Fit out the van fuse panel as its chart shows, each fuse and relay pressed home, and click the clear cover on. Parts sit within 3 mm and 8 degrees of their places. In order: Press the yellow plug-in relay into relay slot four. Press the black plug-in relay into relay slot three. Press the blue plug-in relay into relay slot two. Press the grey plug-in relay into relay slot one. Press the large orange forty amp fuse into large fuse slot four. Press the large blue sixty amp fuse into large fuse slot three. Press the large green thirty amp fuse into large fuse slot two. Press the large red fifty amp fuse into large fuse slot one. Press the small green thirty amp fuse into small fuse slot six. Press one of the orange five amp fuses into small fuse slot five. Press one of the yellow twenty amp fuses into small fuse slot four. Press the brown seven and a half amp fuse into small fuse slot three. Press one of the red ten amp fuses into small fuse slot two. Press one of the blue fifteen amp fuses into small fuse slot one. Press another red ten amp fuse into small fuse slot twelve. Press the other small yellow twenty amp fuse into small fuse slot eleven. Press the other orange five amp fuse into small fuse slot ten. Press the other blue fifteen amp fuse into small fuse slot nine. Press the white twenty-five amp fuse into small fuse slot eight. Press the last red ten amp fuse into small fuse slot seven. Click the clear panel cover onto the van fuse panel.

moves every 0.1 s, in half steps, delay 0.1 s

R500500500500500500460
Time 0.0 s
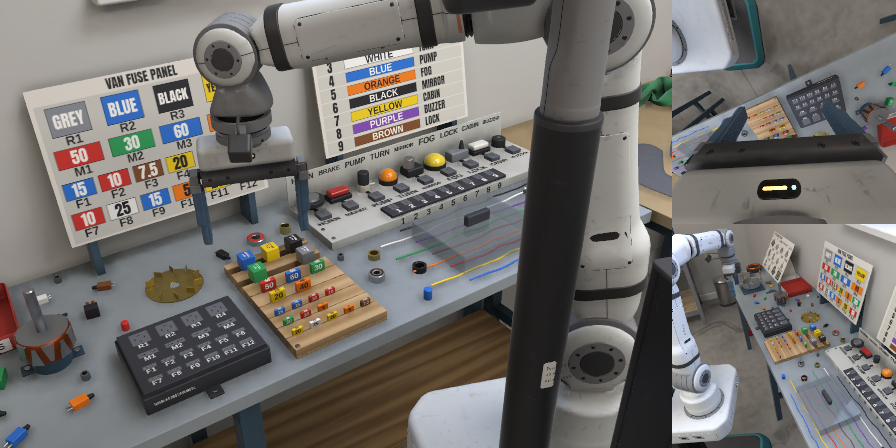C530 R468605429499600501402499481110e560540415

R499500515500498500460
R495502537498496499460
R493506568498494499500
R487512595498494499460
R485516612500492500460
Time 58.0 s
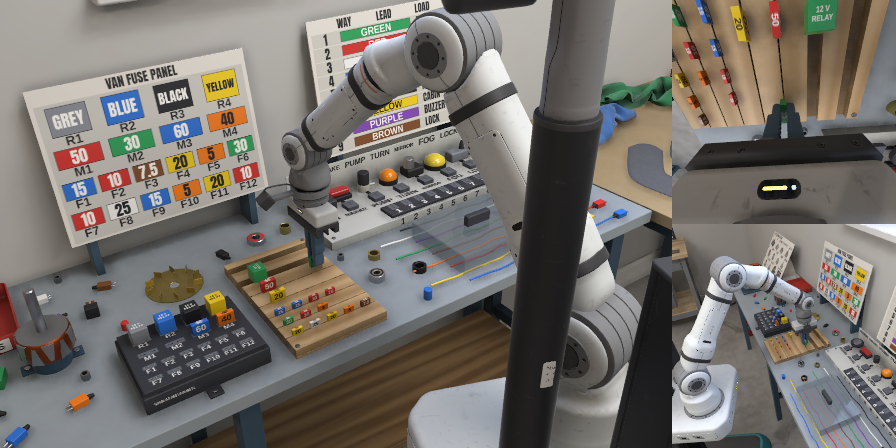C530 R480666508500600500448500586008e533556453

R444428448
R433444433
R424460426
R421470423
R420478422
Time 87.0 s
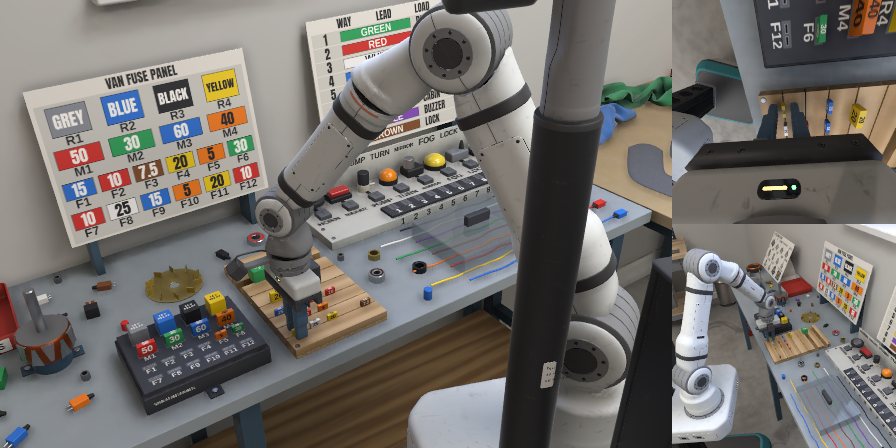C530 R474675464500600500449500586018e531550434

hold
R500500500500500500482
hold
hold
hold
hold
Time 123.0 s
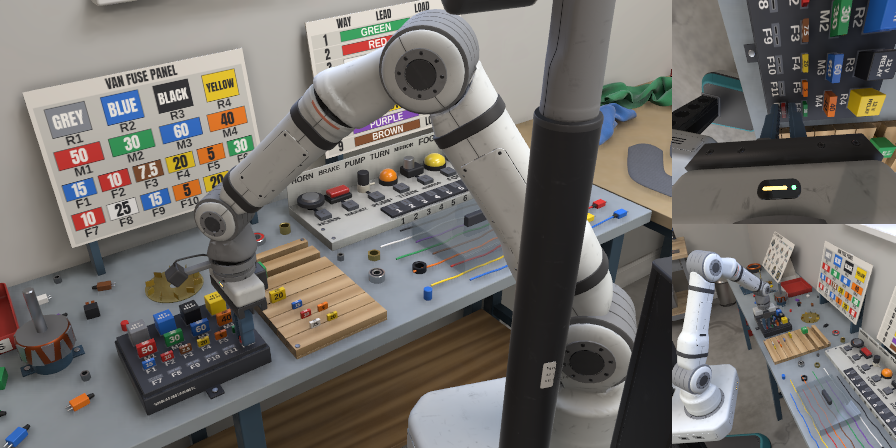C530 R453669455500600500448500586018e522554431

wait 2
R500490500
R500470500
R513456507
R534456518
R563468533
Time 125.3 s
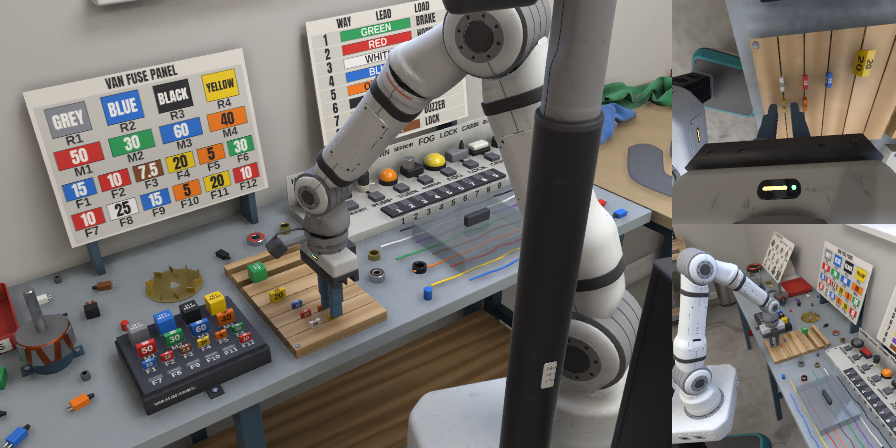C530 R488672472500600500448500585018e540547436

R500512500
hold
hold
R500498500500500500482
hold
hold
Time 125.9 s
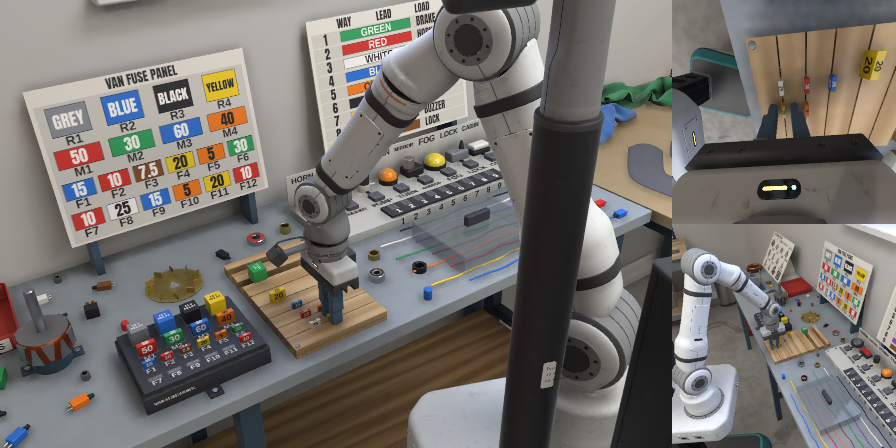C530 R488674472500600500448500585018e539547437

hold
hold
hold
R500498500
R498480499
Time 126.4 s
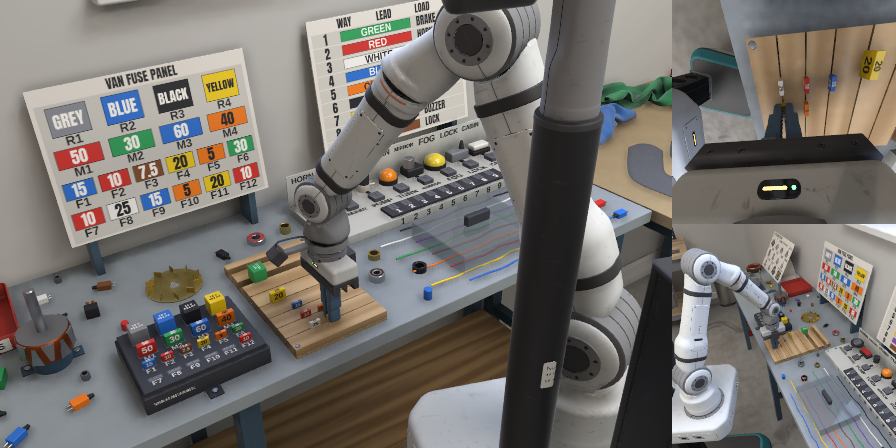C530 R488674472500600500448500585004e539547437

R493460495
R475438487
R452432474
R427440461
R415458453
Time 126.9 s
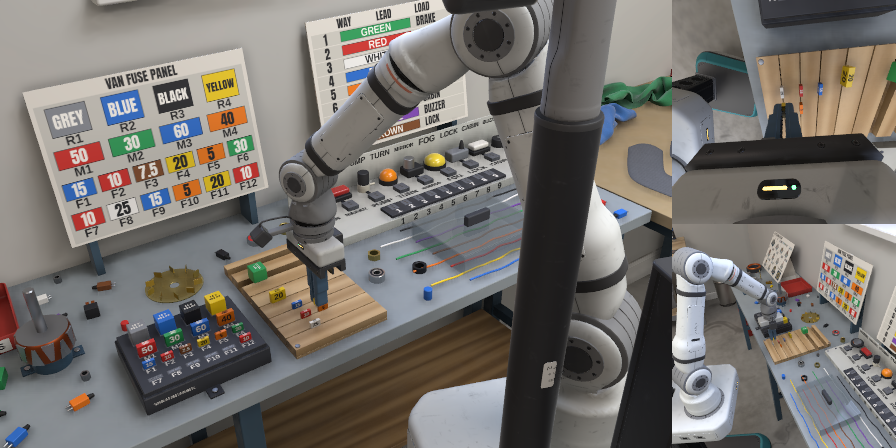C530 R480661468500600500448500585004e542545431

R406476449
R402488448
R403502446
R408514448
R424528458
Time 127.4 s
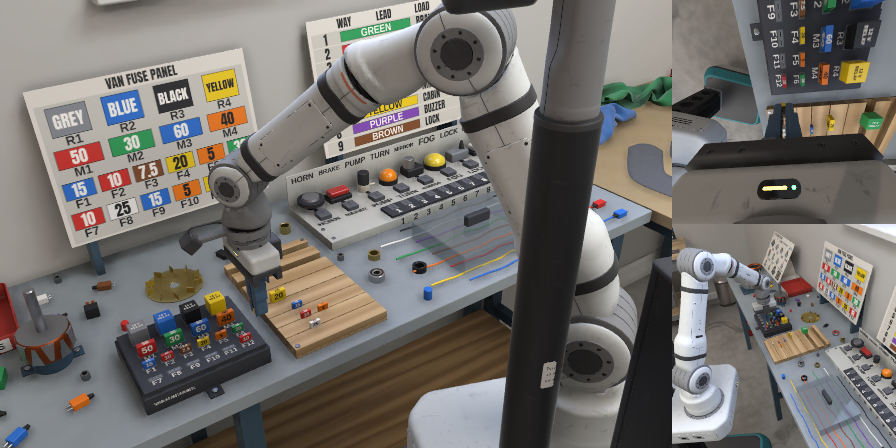C530 R456659455500600500448500586004e528550429

R441536468
R466536482
R484528492
R496516499
hold
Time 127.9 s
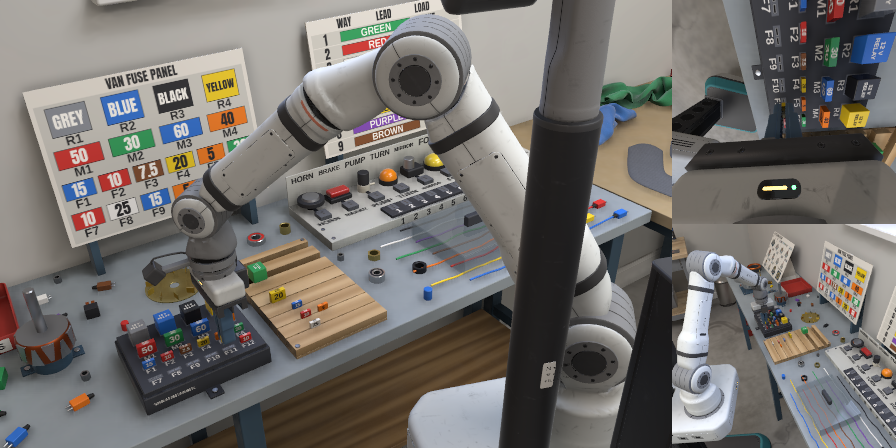C530 R447666451500600500448500586004e520555429

hold
hold
R502504501
R502510501
R502514501
R500516500
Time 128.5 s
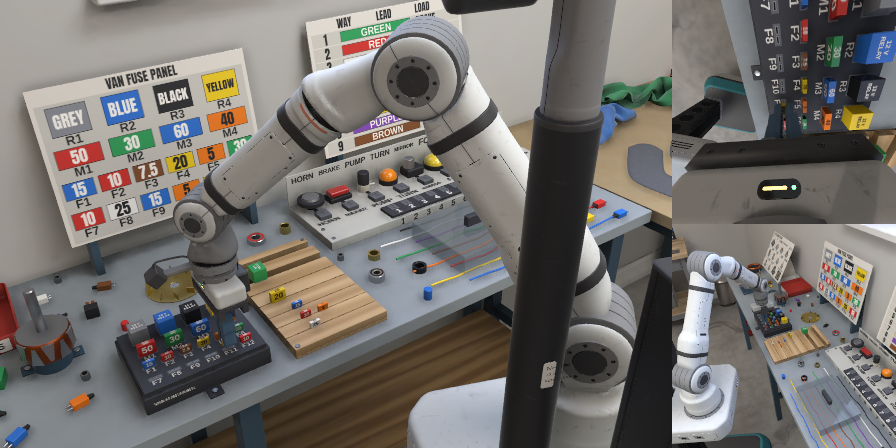C530 R447667451500600500448500586004e519555429

R500522500
R500530500
R500532500
R502528501
R502530501
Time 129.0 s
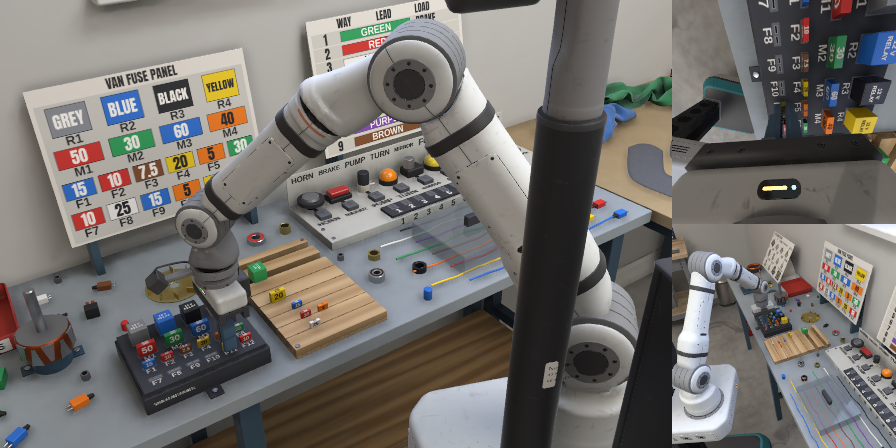C530 R447669451499600500448499585004e518556430

hold
R502518501
R500504500
R500502500
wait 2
R500502500501500498514
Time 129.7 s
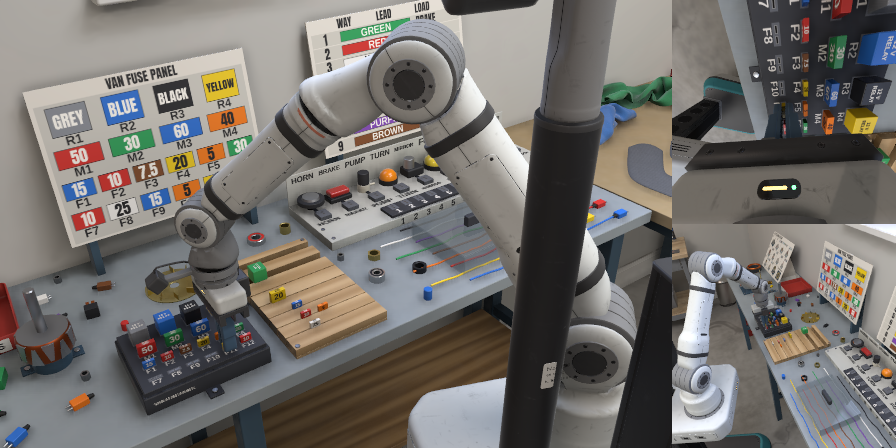C530 R447669451500600500448500586004e518556429

hold
hold
hold
hold
hold
R502490501
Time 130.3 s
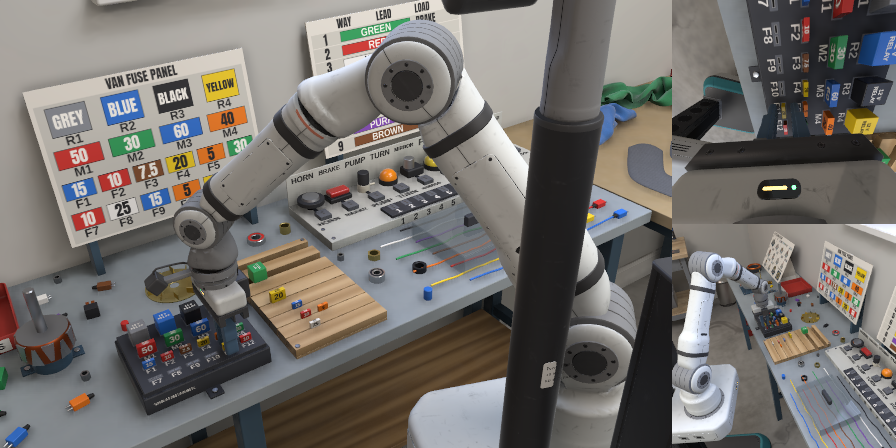C530 R447669451500600500448500585018e518556429

R502474501
R513462511
R533460527
R557466544
R573474558
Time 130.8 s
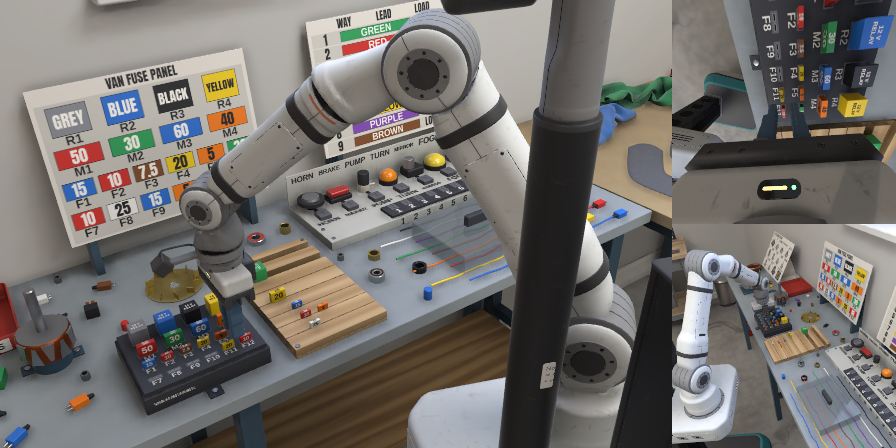C530 R453662456500600500448500586018e525552430

R583486566
R586498569500500500500
R586506567
R583514566
R575524559
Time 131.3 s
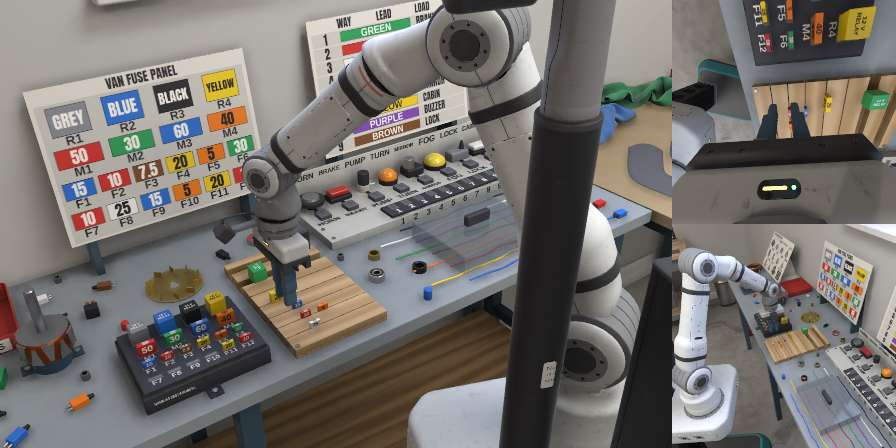C530 R474661472500600500448500585018e537547434

R562532548
R542534532
R524530517
R508522507
R504512501
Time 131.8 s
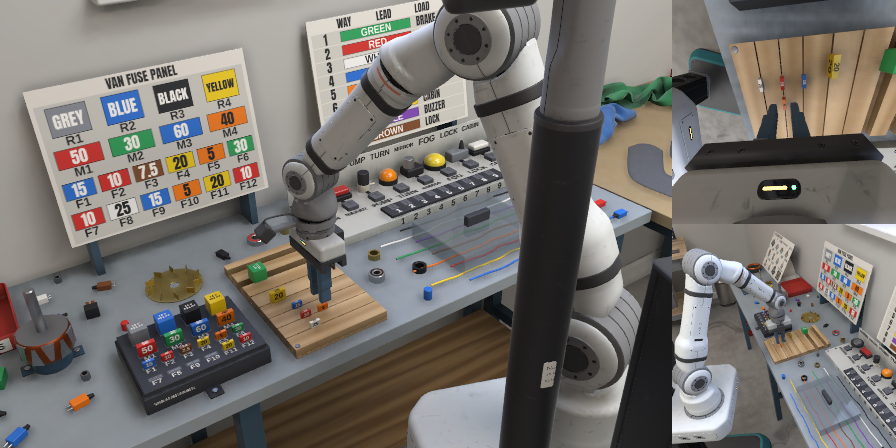C530 R484669479500600500448500585018e538548438

hold
hold
hold
R500512500
R500524500
R500528500
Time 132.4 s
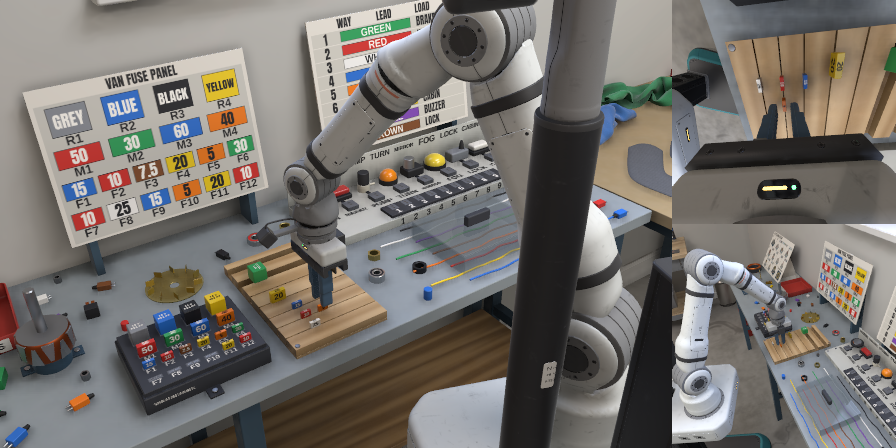C530 R484671479500600500448500585018e537549439

R499522502
R500512500
hold
hold
R500498500500500500482
hold
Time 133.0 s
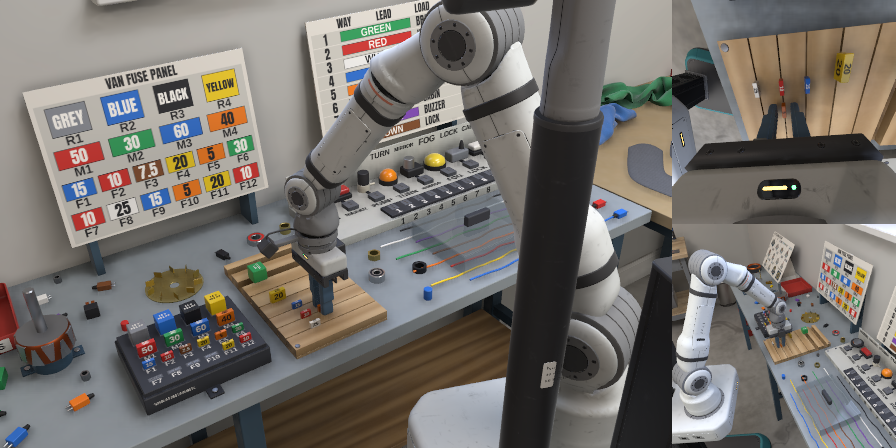C530 R484674479500600500448500585018e535550441

hold
hold
hold
hold
R500498500
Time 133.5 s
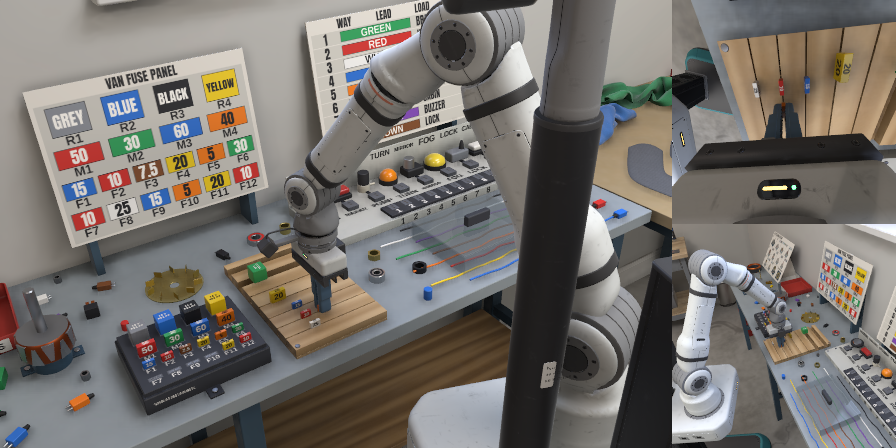C530 R484674479500600500448500585004e535550441

R500482500
R495462496
R478444484
R458438468
R438444452
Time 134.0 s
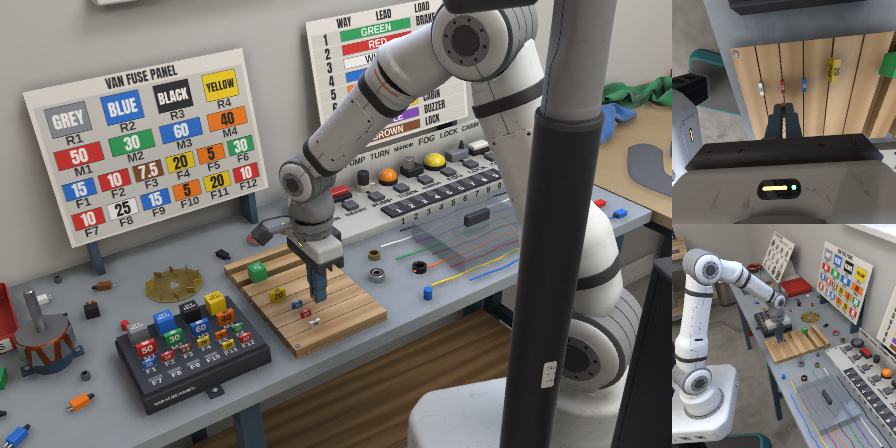C530 R480665476500600500448500585004e538547436

R427456444
R420472437
R417482436
R415492435
R415500435
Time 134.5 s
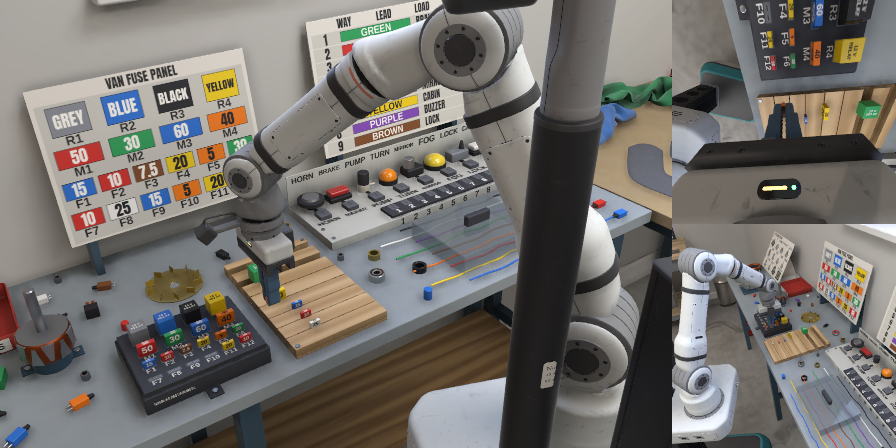C530 R460657462501600500448500586004e531549431

R419512437
R422518440
R435528449
R450534461
R472532477
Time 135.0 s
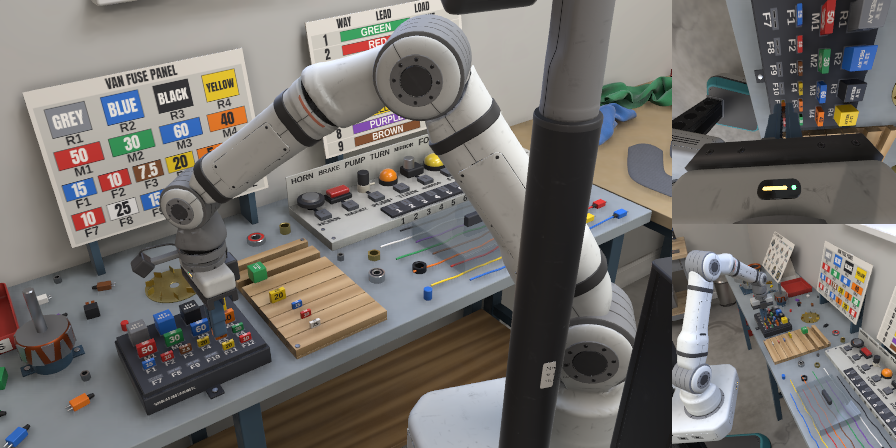C530 R442663448501600500448500586004e518556428

R488526492
R499514497
hold
R500500500
hold
hold
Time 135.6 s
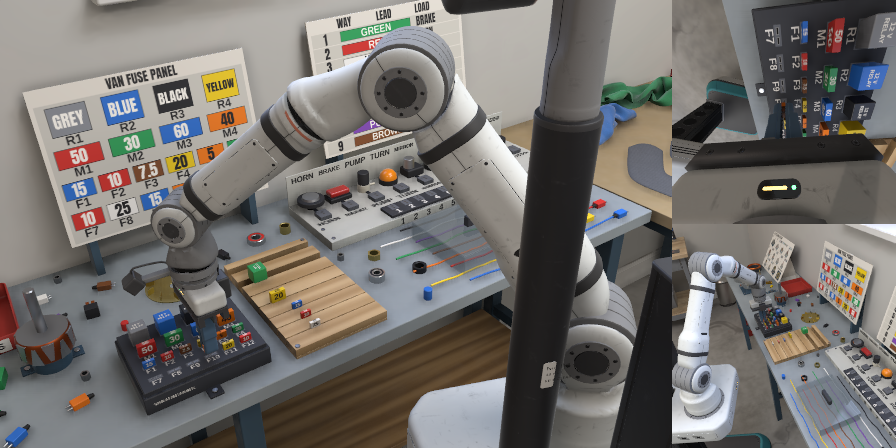C530 R441666447500600500448500586004e515557428

R500502500
R500506500
R500512500
R500516500
R502522501
R502528501
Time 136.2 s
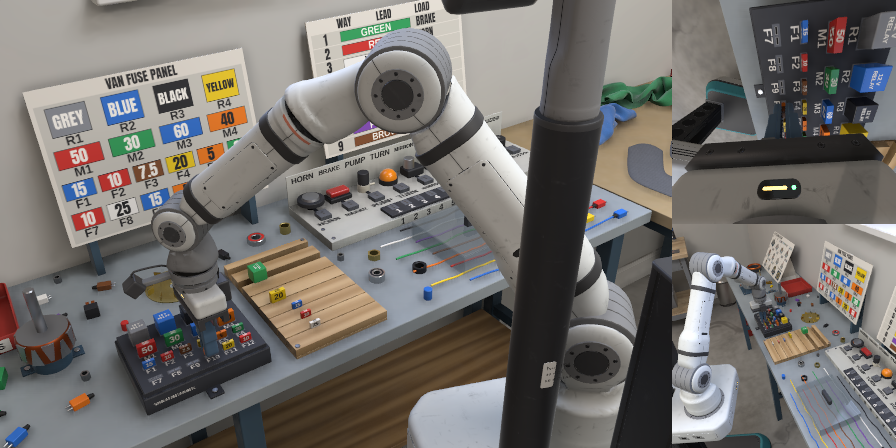C530 R441668447500600500448500586004e514558428

R500530500
R500526500
R500530500
R500528500
R500516500
R500504500
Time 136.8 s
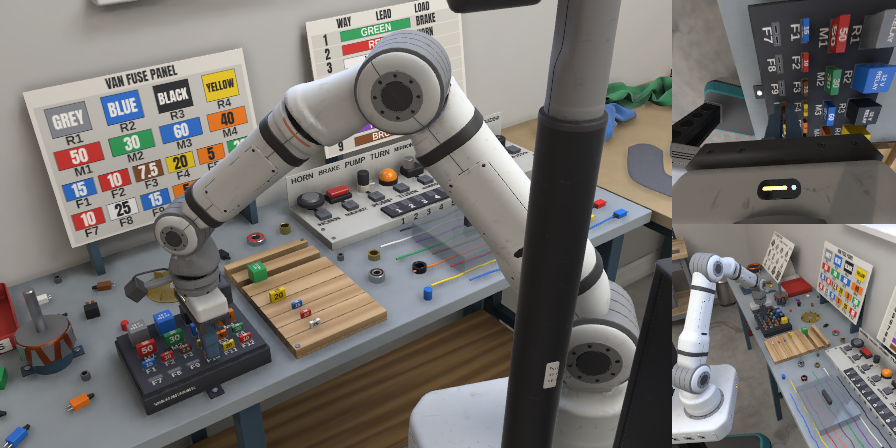C530 R441669447500600500448499586004e514559428

R500500500
hold
hold
R500500500500500500514
hold
hold
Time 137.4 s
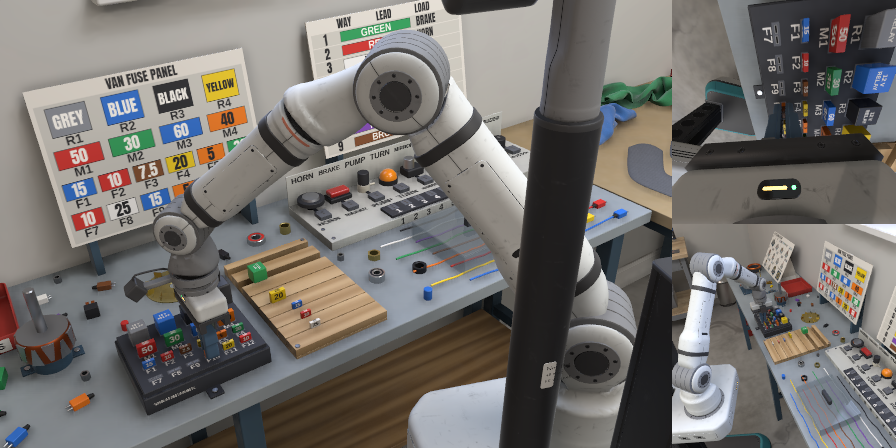C530 R441669447500600500448500586011e514558428

hold
R500496500
R500482500
R504468506
R520460522
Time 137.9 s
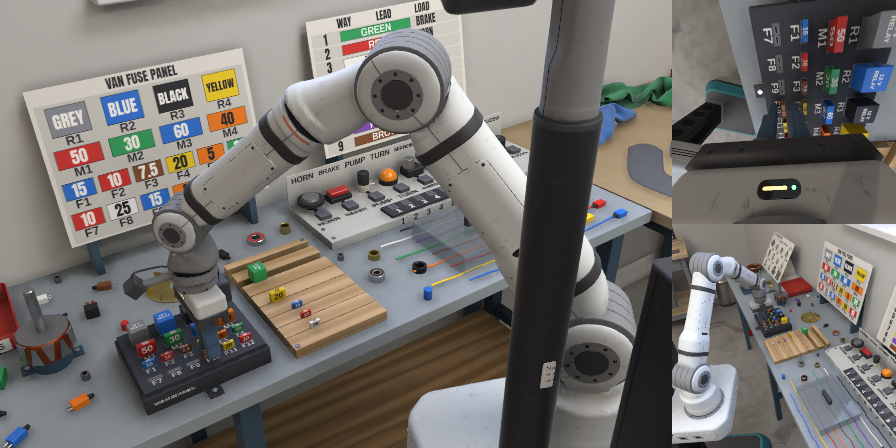C530 R441666447500600500448500586018e516557428

R539462544
R558470563
R569480576
R573492581
R572502583
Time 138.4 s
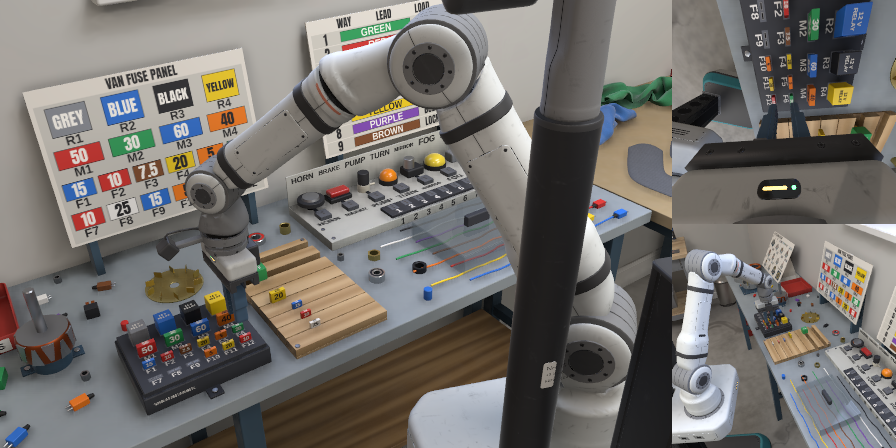C530 R455660463500600500448500586018e527552432

R573512581
R570520578
R559528566
R546534550
R528534529
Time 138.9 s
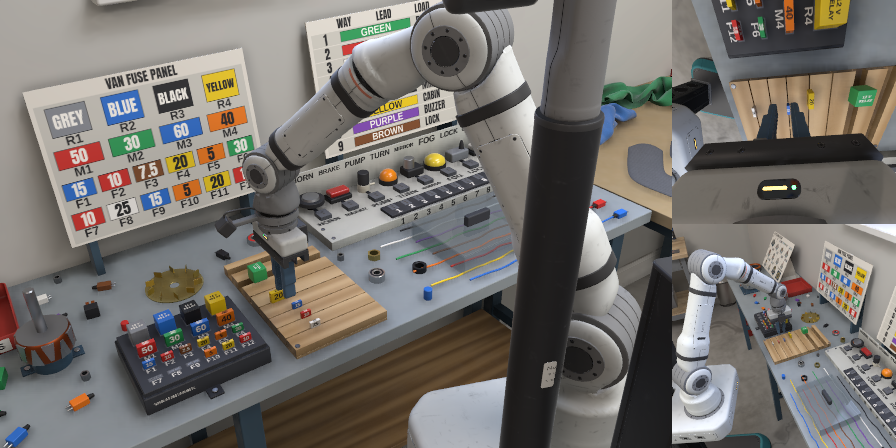C530 R471665480500600500448500586018e532551440

R514528514
R503516503
hold
hold
hold
R500512500
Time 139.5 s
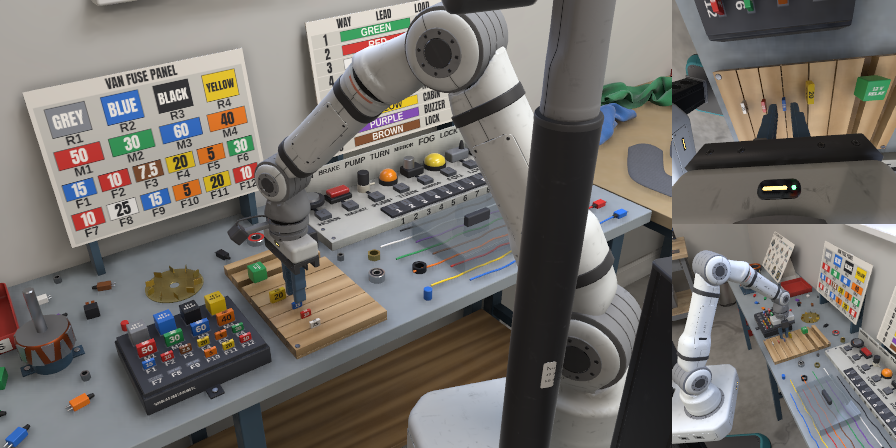C530 R473669482500600500448500585018e531552441

R500524500
R500530500
R499522502
R500512500
hold
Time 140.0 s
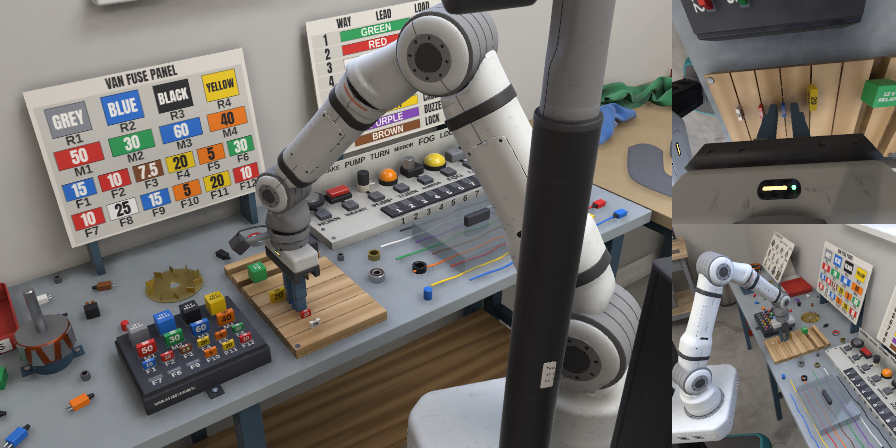C530 R473674482500600500448500585018e528554443

hold
R500498500500500500482
hold
hold
R500500500
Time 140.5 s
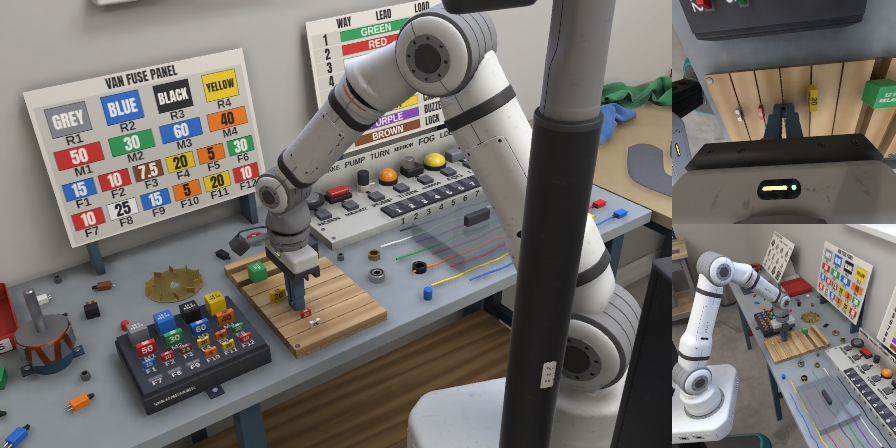C530 R473674482500600500448500585005e528554443

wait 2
R500498500
R498482499
R495462496
R481442481
R465436462
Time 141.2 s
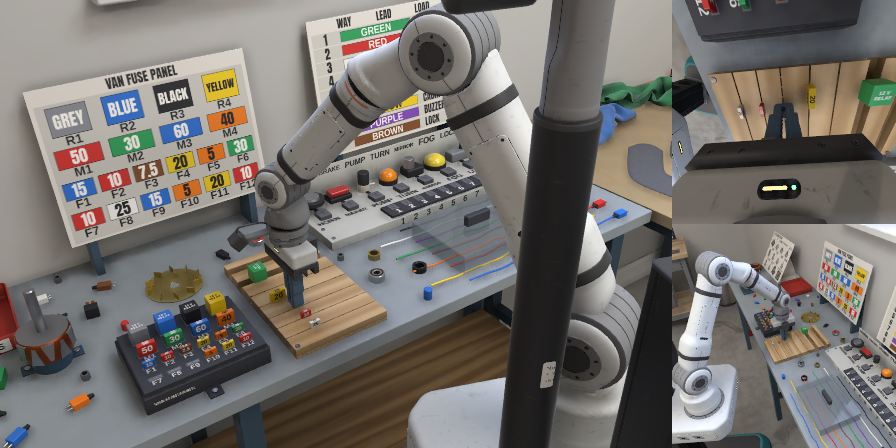C530 R472670481500600500448500586004e531552441

R446442442
R435456432
R428472428
R427484425
R426494422
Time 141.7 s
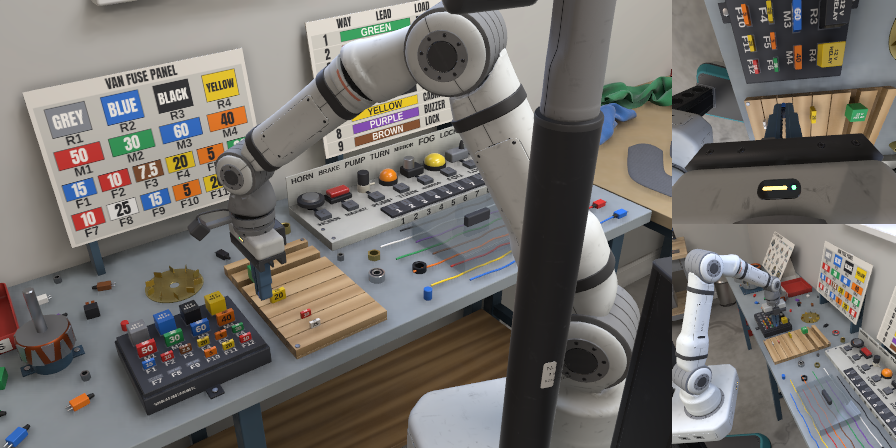C530 R457658466501600500448500586004e527551433

R426500422
R427510425
R432516429
R443526439
R457534453
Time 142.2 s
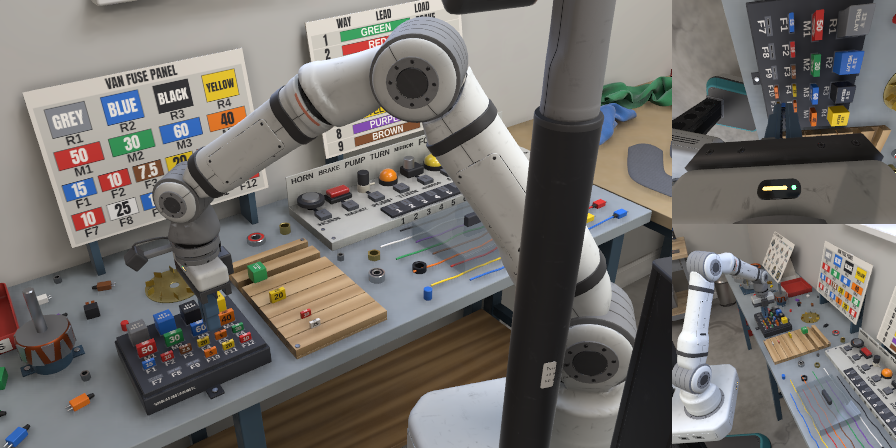C530 R439660448501600500448500586004e516557427

R475534474
R489526490
R499514497
hold
R500500500
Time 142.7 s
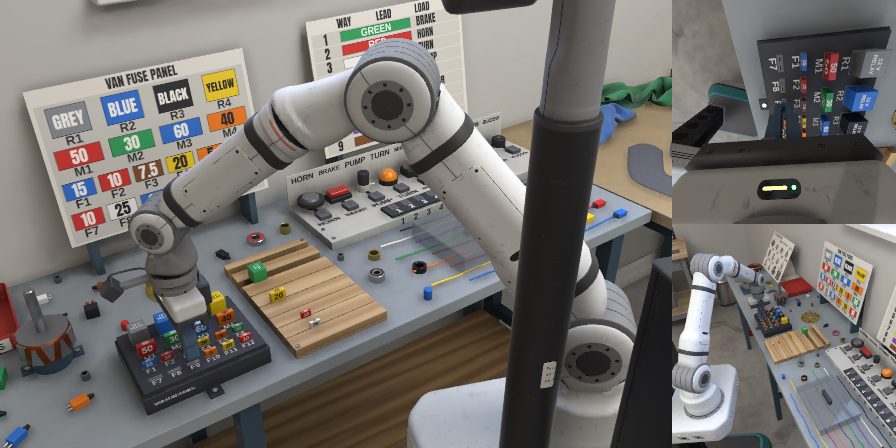C530 R434666443500600500448500586004e511560426

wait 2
R500502500
R499506502
R499512502
R500516500
R502522501
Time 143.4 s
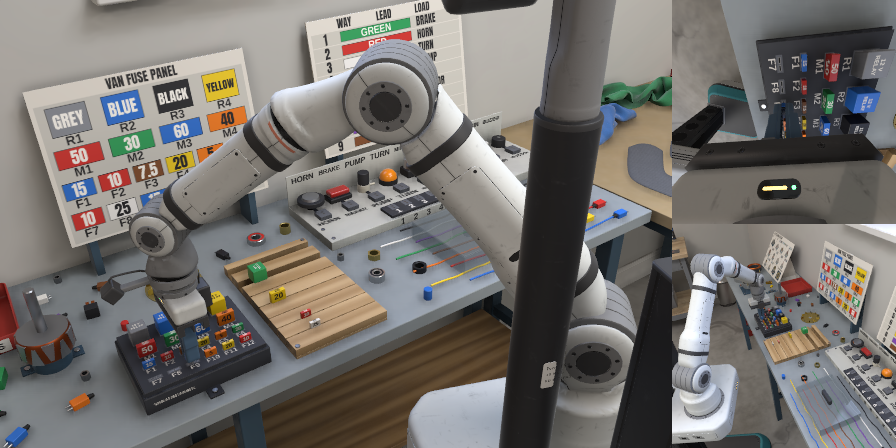C530 R434667443500600500448500586004e510561427

R502528501
R500532500
R500528500
R500528500
hold
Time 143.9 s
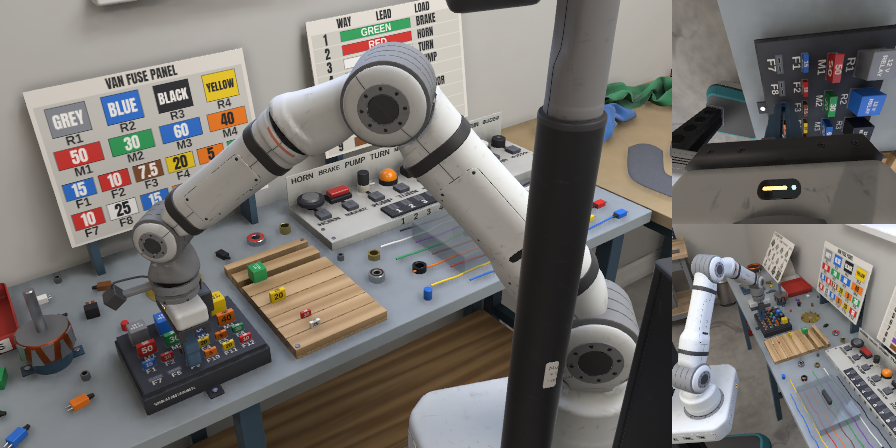C530 R434669443500600500448500586004e510561427

R500516500
R500502500
R500500500
R500498500
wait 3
R500498500500500500514
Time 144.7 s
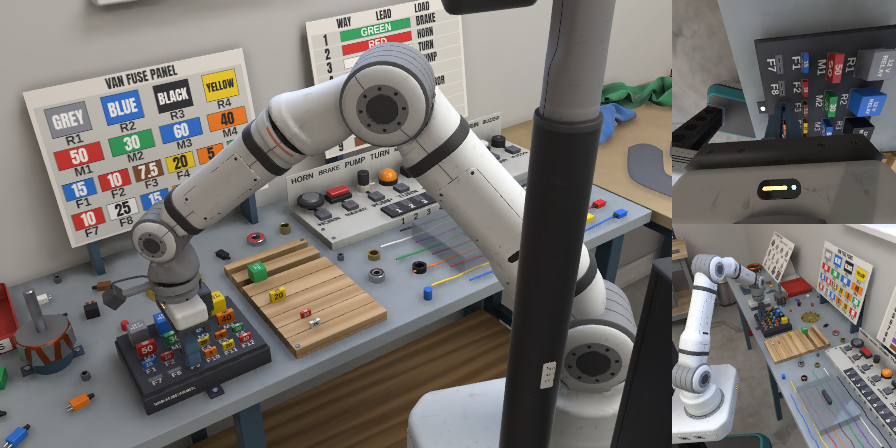C530 R434669443500600500448500586004e510561427

hold
hold
hold
R500498500
R500484500
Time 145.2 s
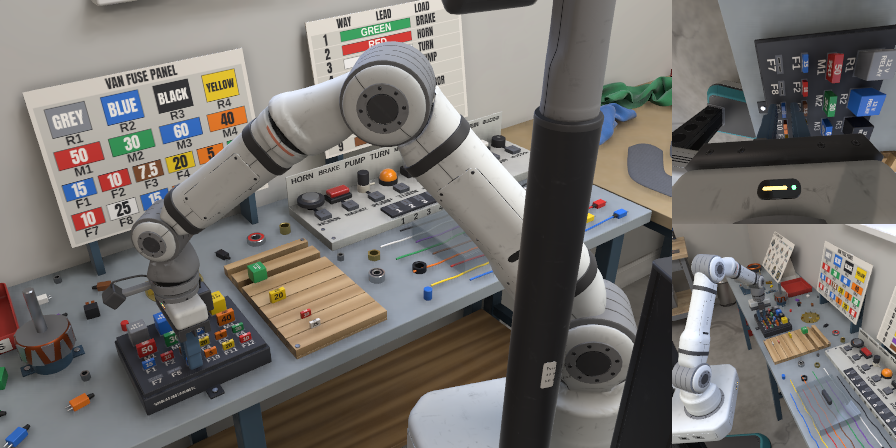C530 R434669443500600500448500586018e510561427

R502466501
R514458507
R534464518
R558474534
R580482544
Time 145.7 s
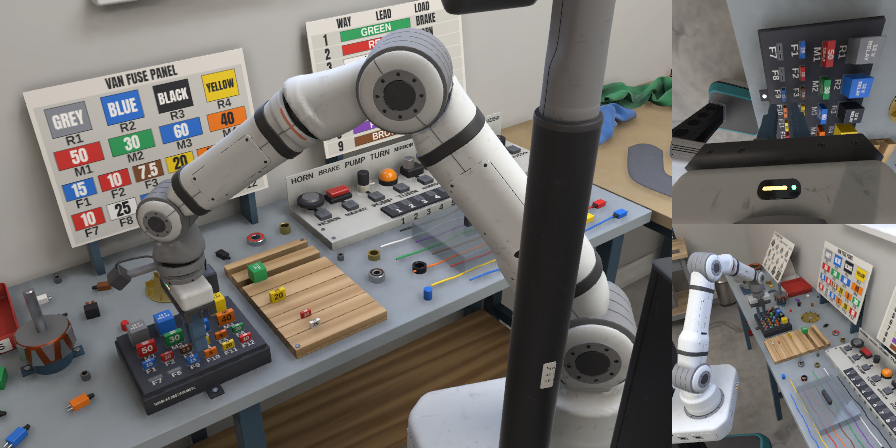C530 R440661447500600500448500585018e517556427

R592490550
R594496551
R594502553
R592508552
R592514550
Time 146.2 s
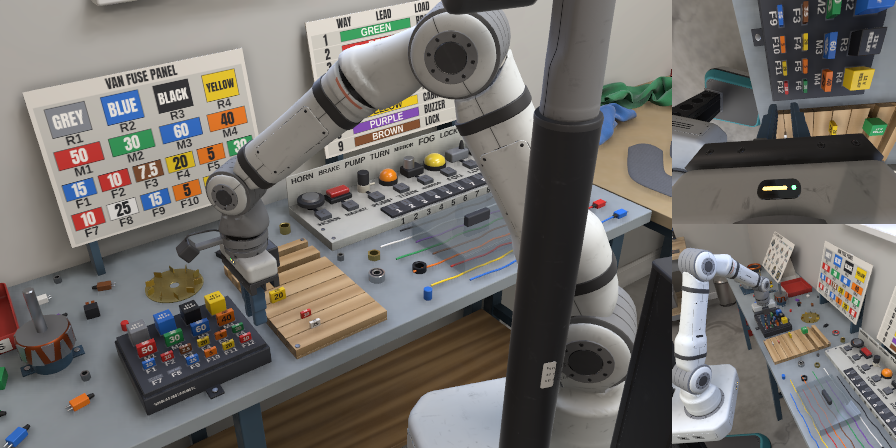C530 R464660459500600500448500586018e533548430

R587520548
R574528542
R557532531
R534532518
R516524510
